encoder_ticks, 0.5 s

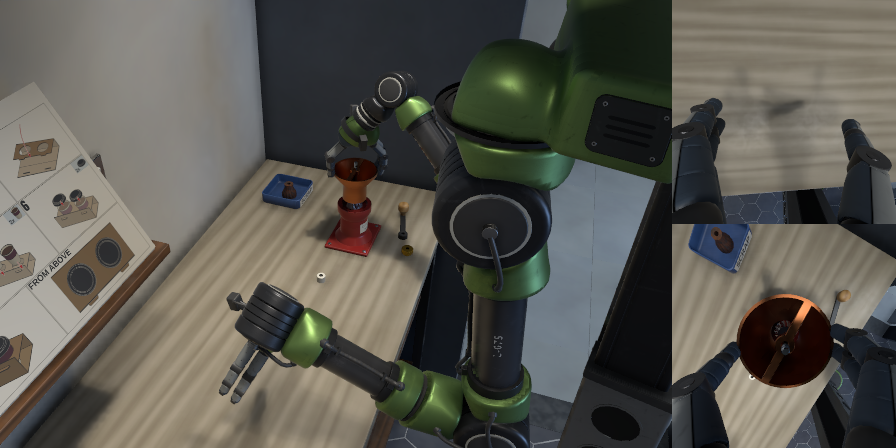R joints 13 9 120 25 -95 128, 548 -297 203, 17 -19 -97, -71 -70 1, 95, tips 0 -56 145, 12 57 147, -12 56 146. L joints 19 -14 133 46 -103 85, 420 243 150, 38 3 -93, 9 -100 1, 126, tips 0 75 145, 12 -74 147, -12 -74 147. Torso joints 705. Base. Camera -71 783 976, 42 -68 -60, -85 -53 1
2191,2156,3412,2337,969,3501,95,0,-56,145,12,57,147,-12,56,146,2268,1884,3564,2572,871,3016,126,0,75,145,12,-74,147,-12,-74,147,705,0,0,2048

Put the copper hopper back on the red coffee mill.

2191,2143,3400,2337,991,3490,80,0,-38,146,12,41,148,-12,41,147,2268,1884,3564,2572,871,3016,126,0,75,145,12,-74,147,-12,-74,147,705,0,0,2048
